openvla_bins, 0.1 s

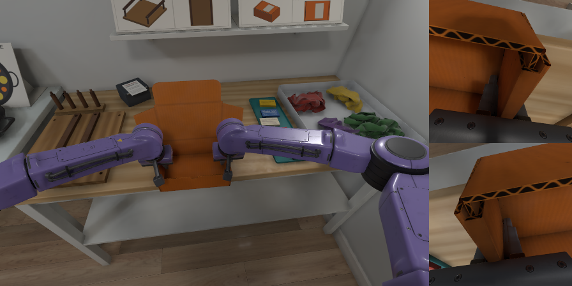R 39 61 723, -4 38 92, -99 8 -7, 13. L -181 76 709, -4 38 92, -99 7 -7, 14. Base. Head -7 46. Camera 1403, 0 -70 -72

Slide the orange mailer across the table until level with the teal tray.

128 128 128 128 128 128 10 127 128 128 128 128 128 27 128 128 128 128 128
